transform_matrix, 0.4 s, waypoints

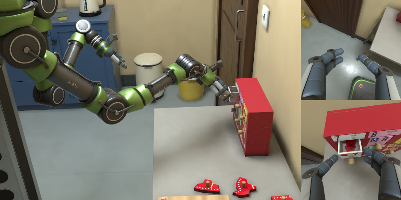R 781 65 165, 71 -14 -70, -19 -98 0, 62, tips 0 -40 145, 12 39 147, -12 39 146. L 385 396 198, 63 13 -76, 21 -98 0, 36, tips 0 27 146, 12 -26 147, -12 -26 147. Base. Camera 309 -1229 920, 10 86 -50, 99 -15 -6
right matrix: 0.684 -0.187 0.705 0.781 -0.129 -0.982 -0.136 0.065 0.718 0.002 -0.696 0.165; gripper: 0.062; thumb: 0.000 -0.040 0.145; index: 0.012 0.039 0.147; middle: -0.012 0.039 0.146
left matrix: 0.748 0.207 0.630 0.385 0.159 -0.978 0.133 0.396 0.644 0.001 -0.765 0.198; gripper: 0.036; thumb: 0.000 0.027 0.146; index: 0.012 -0.026 0.147; middle: -0.012 -0.026 0.147
base: 0.000 0.000 0.000

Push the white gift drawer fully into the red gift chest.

right matrix: 0.733 -0.176 0.657 0.764 -0.130 -0.984 -0.120 0.077 0.668 0.002 -0.745 0.161; gripper: 0.038; thumb: 0.000 -0.026 0.144; index: 0.012 0.027 0.146; middle: -0.012 0.028 0.145
left matrix: 0.748 0.208 0.630 0.385 0.159 -0.978 0.134 0.396 0.644 0.000 -0.765 0.198; thumb: 0.000 0.027 0.145
